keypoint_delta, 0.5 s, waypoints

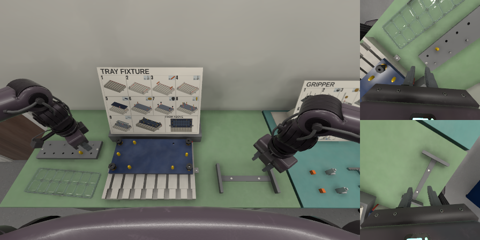R 301 540 192, 0 100 0, 52 0 -86, 38. L -387 558 274, 0 100 -1, -70 1 71, 25. Base. Head 0 54. Camera 676, 0 81 59, 100 0 0

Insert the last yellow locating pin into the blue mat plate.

R500500500 L425541508500499502500500502 B500500500
